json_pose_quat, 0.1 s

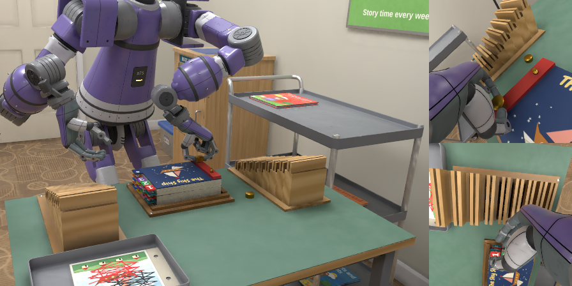R 365 -309 182, 64 65 -42, -29 -30 -91, 28, tips 15 26 125, 21 68 126, 4 69 125, -12 69 121. L 354 11 73, 0 0 -100, -48 -88 0, 11, tips 17 -29 107, 18 -64 108, 6 -45 63, -10 -42 56. Base. Camera 1293 -787 538, -70 64 -31, 66 75 4
{"right": {"position": [0.365, -0.309, 0.182], "rotation": [0.499, -0.779, 0.320, -0.205], "gripper": 0.028, "thumb": [0.015, 0.026, 0.125], "index": [0.021, 0.068, 0.126], "middle": [0.004, 0.069, 0.125], "ring": [-0.012, 0.069, 0.121]}, "left": {"position": [0.354, 0.011, 0.073], "rotation": [0.001, -0.968, 0.249, -0.002], "gripper": 0.011, "thumb": [0.017, -0.029, 0.107], "index": [0.018, -0.064, 0.108], "middle": [0.006, -0.045, 0.063], "ring": [-0.010, -0.042, 0.056]}, "base": [0.000, 0.000, 0.000]}

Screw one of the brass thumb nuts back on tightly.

{"right": {"position": [0.365, -0.309, 0.181], "index": [0.021, 0.069, 0.126], "middle": [0.004, 0.068, 0.125], "ring": [-0.012, 0.068, 0.121]}, "left": {"position": [0.355, 0.011, 0.073], "rotation": [0.000, -0.873, 0.488, -0.002], "gripper": 0.000, "thumb": [0.017, -0.034, 0.104], "index": [0.019, -0.056, 0.104], "ring": [-0.010, -0.043, 0.056]}}
